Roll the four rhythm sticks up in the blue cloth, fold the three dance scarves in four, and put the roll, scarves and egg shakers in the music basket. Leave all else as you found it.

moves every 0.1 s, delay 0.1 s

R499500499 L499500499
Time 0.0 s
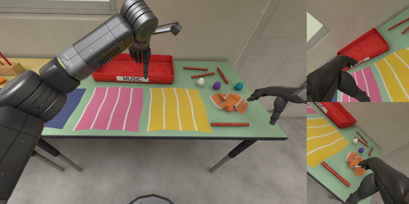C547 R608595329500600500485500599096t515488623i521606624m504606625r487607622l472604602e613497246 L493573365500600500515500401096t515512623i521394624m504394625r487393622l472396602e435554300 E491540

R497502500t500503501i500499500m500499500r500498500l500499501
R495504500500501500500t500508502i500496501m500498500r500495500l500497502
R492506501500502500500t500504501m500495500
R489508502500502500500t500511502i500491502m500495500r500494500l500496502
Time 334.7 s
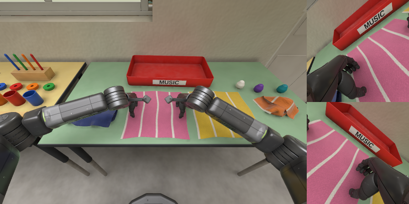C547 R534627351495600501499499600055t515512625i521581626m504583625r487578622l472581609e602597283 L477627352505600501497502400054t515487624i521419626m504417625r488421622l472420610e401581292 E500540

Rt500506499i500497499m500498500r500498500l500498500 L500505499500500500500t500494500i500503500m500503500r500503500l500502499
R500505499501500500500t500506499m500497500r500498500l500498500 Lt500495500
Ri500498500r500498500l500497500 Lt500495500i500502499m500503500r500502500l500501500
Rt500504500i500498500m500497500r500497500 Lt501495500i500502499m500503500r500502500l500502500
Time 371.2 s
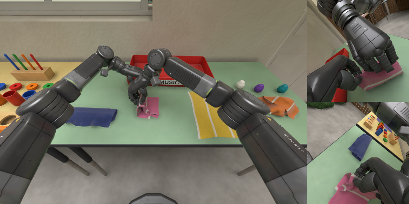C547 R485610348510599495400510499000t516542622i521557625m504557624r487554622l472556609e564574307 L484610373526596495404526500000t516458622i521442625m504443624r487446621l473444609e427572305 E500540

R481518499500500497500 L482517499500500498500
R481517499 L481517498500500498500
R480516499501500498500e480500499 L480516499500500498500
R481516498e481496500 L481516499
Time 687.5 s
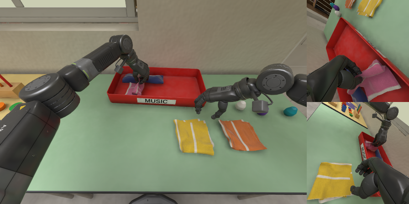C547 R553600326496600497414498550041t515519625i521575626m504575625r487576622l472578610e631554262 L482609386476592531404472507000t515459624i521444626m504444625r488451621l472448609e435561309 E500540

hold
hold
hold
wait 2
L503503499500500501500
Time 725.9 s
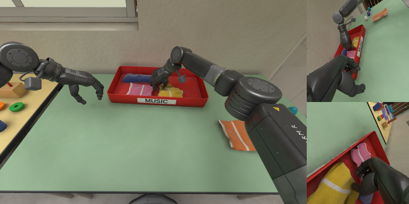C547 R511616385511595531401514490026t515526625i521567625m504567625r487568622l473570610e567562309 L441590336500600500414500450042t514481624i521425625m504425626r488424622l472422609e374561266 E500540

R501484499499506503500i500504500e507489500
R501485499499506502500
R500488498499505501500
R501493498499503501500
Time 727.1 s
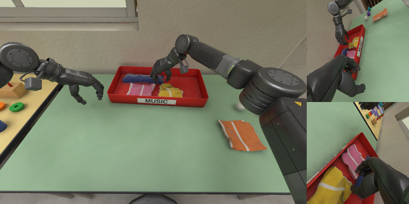C547 R513601382509596526400508506039t515520624i521574625m504574625r487574622l473576610e575555308 L441590336500600500414500450042t514481624i521425625m504425626r488424622l472422609e374561266 E500540

R525477482497514503500t500497500i500503500m500503500r500503500l500503500
R531485478497516503500i500502500r500502500e545486484
R537490474496518504500t500496500i500503500m500503500r500503500l500504500e550488478
R541491472496518504500t500498500l500502500e550489473
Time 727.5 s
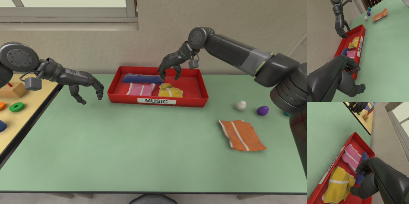C547 R525593374510598519404504526044t515517624i521577625m504577625r487577622l472579610e593549301 L441590335500600500414500450042t514481624i521425625m504425626r488424622l472422609e374561266 E500540

R545492470497518504500t500496500i500504500m500503500r500504500l500504500
R546494468497518504500t500498500i500502500r500502500l500502500
R548496467496518504500t500496500i500504500m500504500r500504500l500504500
R547497468496518504500t500498500i500502500m500502500r500502500l500501500
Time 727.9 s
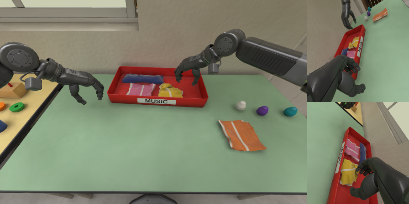C547 R541591363508599514412501547050t515514624i521580625m504580625r487580622l472583610e608547291 L441590336500600500414500450042t514481624i521425625m504425626r488424622l472422609e374561266 E500540

R546498470497518503500t501496500i500504500m500504500r500504500l500503500
R544499470497518503500t501498500i500502500m501502500r500502500e533499458
R544500470497518503500t500496500i500503500m501504500r500503500l500504500e529500458
R543500471497518503500m500502500l500502500e526501457
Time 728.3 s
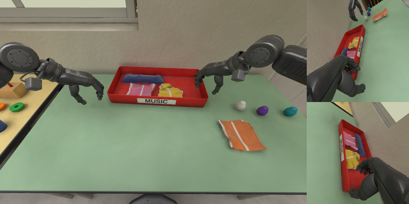C547 R561590349506600508429499570058t515511624i521583625m504584625r487584622l472587610e627547271 L441590336500600500414500450042t514481624i521425625m504425626r488424622l472422609e373561266 E500540

R543502471497518502500t500496500i500504500m500503500r500504500l500503499
R543502471498519502500i500502500r500502500
R542503470498519503500t500496500i500504500m500503500r500504500l500503499
R541503472498518503500m500503500l501501500
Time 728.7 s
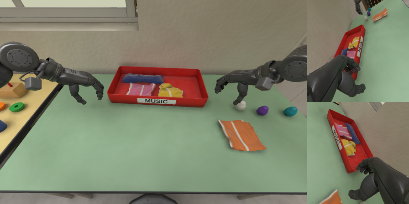C547 R576591339504600504447499585064t515507624i521586626m504586625r487587622l472589609e634549257 L441590336500600500414500450042t514481624i521425625m504425626r488424622l472422609e373561266 E500540

R539504474498516502500t500497500i500503500m500503500r500503500l501501500
R535505476498515502500t500497500i500502500m500503500r500502500l500502499
R528504480498513502500t500498500i500502500r500502500
R521503485499509501500
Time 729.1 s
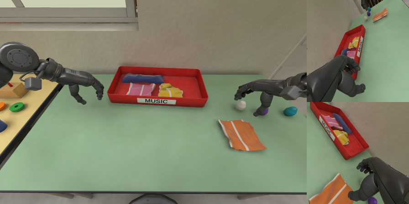C547 R591592329500600501468499595071t515504625i521590626m504590625r487590622l473591609e638553240 L441590336500600500414500450042t514481624i521425625m504425626r488424622l472422609e373561266 E500540

R511502492499505500500
R504502497
hold
hold
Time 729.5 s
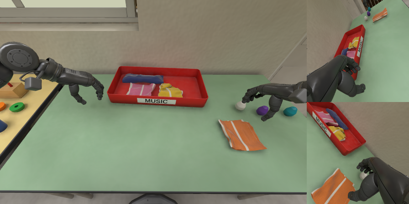C547 R596593326500600500474500597072t515503625i521591626m504590625r487591622l473589609e639555234 L441590336500600500414500450042t514481624i521425625m504425626r488424622l472422609e373561266 E500540

hold
hold
hold
R499501501
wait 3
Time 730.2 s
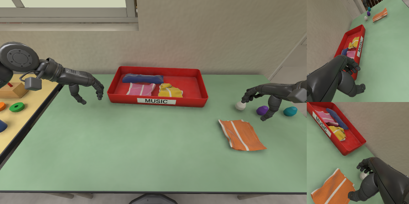C547 R595593326500600500474500596072t515503625i521591626m504590625r487591622l473589609e639555234 L441590336500600500414500450042t514481624i521425625m504425626r488424622l472422609e373561266 E500540

B500499500
B500492500
B500479500
B501464499
B501453499
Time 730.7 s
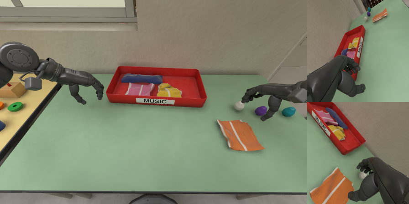C547 R596593326500600500474500596072t515503625i521591626m504590625r487591622l473589609e643555234 L441591336501600500414501450042t514482624i521425625m504425626r488424622l472422609e377561266 E500540

B501447499
B501448499
B500453499
B500463499
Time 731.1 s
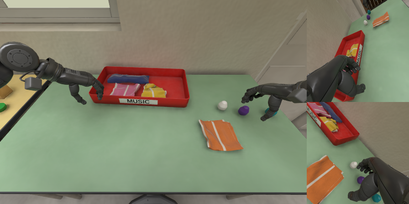C547 R595593326500600500474500596072t515503625i521591626m504590625r487591622l473589609e639555234 L441590336500600500414500450042t514482624i521425625m504425626r488424622l472422609e373561266 E500540

B500476499
hold
hold
hold
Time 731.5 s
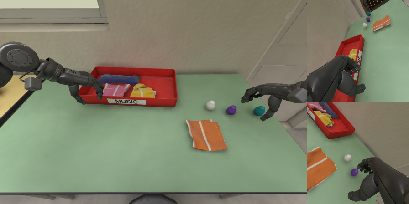C547 R595593326499600500474500596072t515503625i521591626m504590625r487591622l473589609e638555234 L440590336500600500414500450042t514482624i521425625m504425626r488424622l472422609e372561266 E500540

hold
hold
hold
hold
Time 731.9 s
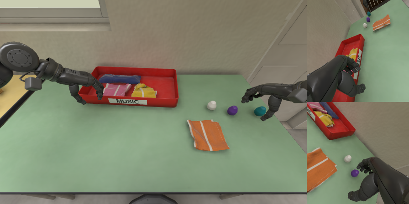C547 R595593326500600500474500596072t515503625i521591626m504590625r487591622l473589609e639555234 L441590336500600500414500450042t514482624i521425625m504425626r488424622l472422609e373561266 E500540

L500501501
L506502507501503500500
L512503515502507500500
L518504524504510500500
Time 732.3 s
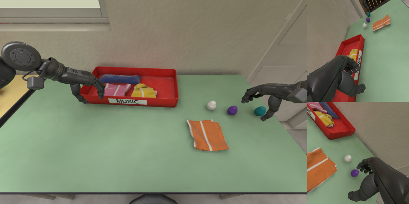C547 R596593326500600500474500596072t515503625i521591626m504590625r487591622l473589609e639555235 L443591339500600501411501454042t514482624i521425625m504425626r488424622l472422609e375562270 E500540

L521505529505512500500
L524506532505513500500
L525508534505514501500
L526509536506514500500
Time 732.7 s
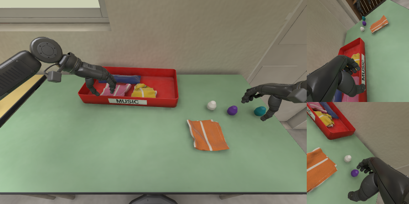C547 R595593326500600500474500596072t515503625i521591626m504590625r487591622l473589609e639555234 L451592350501600507405503468042t514482624i521425625m504425626r488424622l472422609e382564279 E500540

L526509537507514500500
L526509539507513499500e537502531
L526510540507513499500e541500530
L525512539506513499500
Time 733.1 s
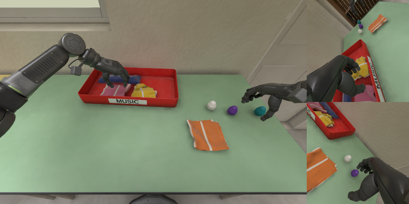C547 R595593326500600500474500596072t515503625i521591626m504590625r487591622l473589609e639555234 L462596366503599514401505487042t514482624i521425625m504425626r488424622l472422609e396566292 E500540

L523513536506512499500
L519516529506510499500
L515518522505507499500
L510521515503504500500
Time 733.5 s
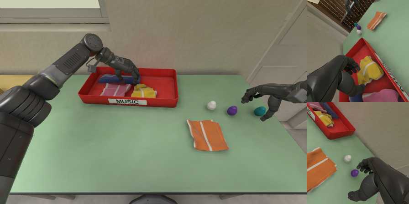C547 R595593326500600500474500596072t515503625i521591626m504590625r487591622l473589609e639555234 L471603381508597521400507505042t514482624i521425625m504425626r488424622l472422609e417567304 E500540

L507522510
L504521506
L502517503
L501510502
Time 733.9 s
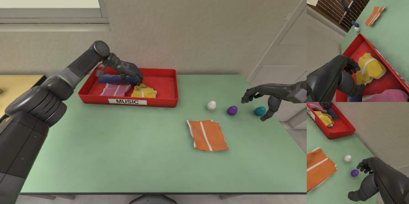C547 R595593326500600500474500596072t515503625i521591626m504590625r487591622l473589609e639555234 L474610384508597522400507506042t514482624i521425625m504425626r488424622l472422609e423569305 E500540

hold
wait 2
L499500499
hold
hold
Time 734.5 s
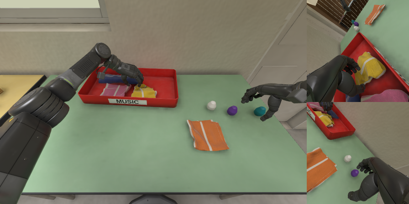C547 R595593326500600500474500596072t515503625i521591626m504590625r487591622l473589609e639555234 L474612384508597522400507506042t514482624i521425625m504425626r488424622l472422609e424570305 E500540

L499500499
hold
hold
L499500499
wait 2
L499502498
L499504497
L499505497
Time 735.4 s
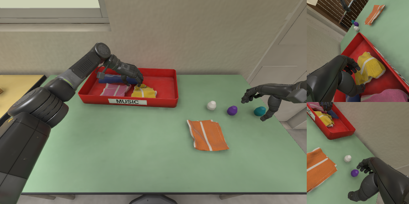C547 R595593326500600500474500596072t515503625i521591626m504590625r487591622l473589609e639555234 L474612384508597522400507506042t514482624i521425625m504425626r488424622l472422609e423570305 E500540

L500505496499500500500
L500506496
L500506496
L499506497499499501500
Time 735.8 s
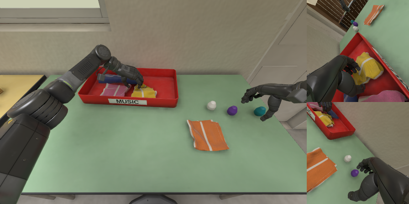C547 R595593326500600500474500596072t515503625i521591626m504590625r487591622l473589609e639555234 L474614383508597521400507506042t514482624i521425625m504425626r488424622l472422609e423571305 E500540

L499505497
L500506497
L500506497499500500500
L500506497
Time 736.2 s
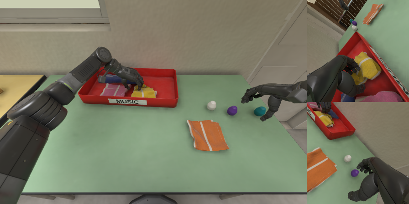C547 R595593326500600500474500596072t515503625i521591626m504590625r487591622l473589609e639555234 L474616382507598520400506505042t514482624i521425625m504425626r488424622l472422609e422573304 E500540

L500506497
L499506497
L499506498
L500506499
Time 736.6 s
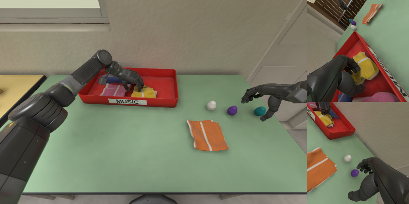C547 R595593326500600500474500596072t515503625i521591626m504590625r487591622l473589609e639555234 L474619381507598519400506505042t514482624i521425625m504425626r488424622l472422609e422574304 E500540

L500506499499500500500
L500506499
L500507499
L500507498
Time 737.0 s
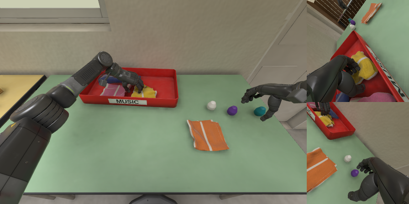C547 R595593326500600500474500596072t515503625i521591626m504590625r487591622l473589609e639555234 L474621381507598518400506505042t514482624i521425625m504425626r488424622l472422609e422575304 E500540

L499507498
L499506499e498500499
L500506499
L500505499
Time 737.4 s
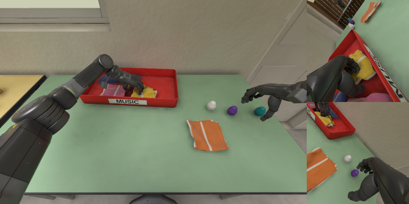C547 R595593326500600500474500596072t515503625i521591626m504590625r487591622l473589609e639555234 L474624380507598518400506505042t514482624i521425625m504425626r488424622l472422609e422576304 E500540

L500504499
hold
hold
hold
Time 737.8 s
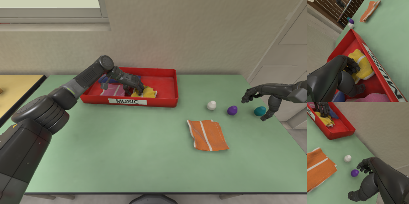C547 R595593326500600500474500596072t515503625i521591626m504590625r487591622l473589609e639555234 L474625380507598518400506505042t514482624i521425625m504425626r488424622l472422609e422576304 E500540

L499502500
L499503500
L500503500
L500503500
L500503500
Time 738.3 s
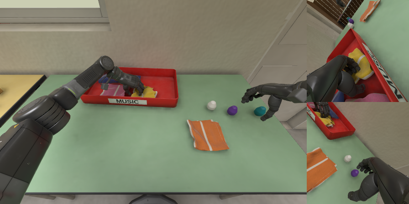C547 R595593326500600500474500596072t515503625i521591626m504590625r487591622l473589609e639555234 L474625380507598518400506505042t514482624i521425625m504424626r488424622l472422609e423576304 E500540

L499504500
hold
Lt501501500i500499500
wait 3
Lt501500500m500501500r500503500l500502500
L500503499t501495500i500503500m500502500r500506500l500506500
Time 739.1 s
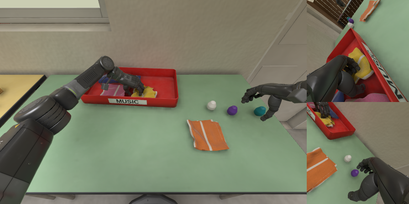C547 R595593326500600500474500596072t515503625i521591626m504590625r487591622l473589609e639555234 L474626381507598519400506505042t515482624i521424625m504425626r488424622l472422609e423576304 E500540

L501503499m500502499
L502503499t501494499m500502499
L503504499500500499500t501493499i500502499m500502499r500502500l500502500
L503503499i500502500r500502500
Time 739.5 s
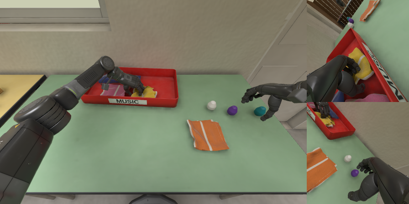C547 R595593326500600500474500596072t515503625i521591626m504590625r487591622l473589609e639555234 L475626381507598519400506505037t515479624i521427625m504427625r488430622l472428609e423576304 E500540

L502503499500500499500i500501500l500501500
L503503499500500499500i500501500l500501500
L503503499t500496500i500501500m500501501r500501500l500502500
L503503499500500499500i500501500m500501500
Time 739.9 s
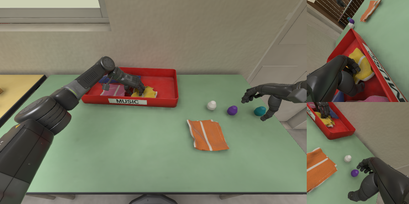C547 R595593326500600500474500596072t515503625i521591626m504590625r487591622l473589609e639555234 L476626381508598519400507504035t515478624i521429625m504428625r488432622l472430609e424577304 E500540

L503503499m500501500r500501500
L503503499t501494499i500501500m500502500r500501500l500501500
L503503499500501498500r500501500
L504503499t501494499i500501500r500501500l500501500
